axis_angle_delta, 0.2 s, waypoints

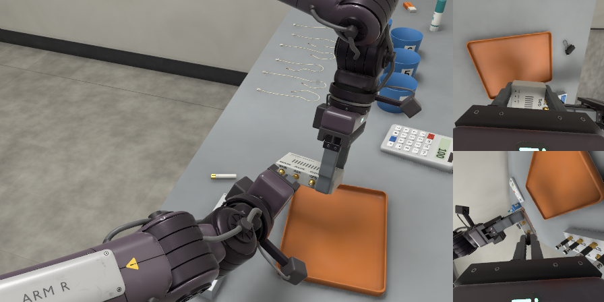R 561 237 137, 15 93 -34, -41 -25 -88, 9. L 619 306 114, -5 -34 -94, -15 -93 34, 64. Camera 664 -302 642, -27 73 -63, 94 34 0

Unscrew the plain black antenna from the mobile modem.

right position: -0.1 0.0 0.0; rotation: -0.16 -0.92 0.35 27.0; gripper: 0.0
left position: -0.1 0.0 0.1; rotation: -0.56 0.81 0.16 0.5; gripper: 5.5
